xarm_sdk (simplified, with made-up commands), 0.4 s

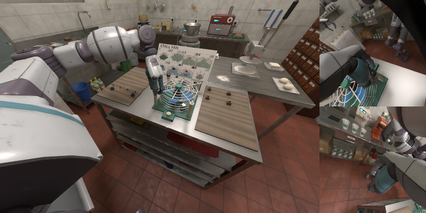R 620 -439 284, 0 0 -100, -100 9 0, 36, tips 21 30 153, 30 86 155, 6 86 155. L 540 425 145, 0 1 -100, 29 96 1, 34, tips 21 -30 153, 30 -85 155, 6 -85 154. Base. Head 45 45. Camera 215 58 496, 50 50 -70, 71 -71 0
right.set_servo_cartesian([619.7, -438.9, 284.5, -179.9, 0.2, -95.0])
right.set_gripper_position(254)
right.move_thumb(21.4, 29.9, 152.9)
right.move_index(29.9, 85.7, 154.9)
right.move_middle(5.7, 85.8, 154.7)
left.set_servo_cartesian([540.5, 424.5, 145.4, 179.7, -0.3, 163.4])
left.set_gripper_position(245)
left.move_thumb(21.1, -30.4, 153.3)
left.move_index(30.2, -85.1, 154.6)
left.move_middle(5.7, -85.1, 154.4)
base.move(0.0, 0.0, 0.0)
head.move(44.9, 44.7)

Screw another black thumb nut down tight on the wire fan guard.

right.set_servo_cartesian([619.7, -439.2, 284.4, -179.9, 0.2, -95.0])
right.move_thumb(20.7, 30.2, 153.0)
right.move_index(30.0, 85.8, 155.0)
right.move_middle(5.6, 85.6, 154.7)
left.set_servo_cartesian([541.0, 422.0, 145.8, 180.0, 0.4, 206.1])
left.set_gripper_position(243)
left.move_thumb(20.9, -30.4, 153.4)
left.move_index(30.2, -84.9, 154.6)
left.move_middle(5.8, -85.1, 154.4)
base.move(0.0, 0.1, 0.0)
head.move(44.8, 44.7)
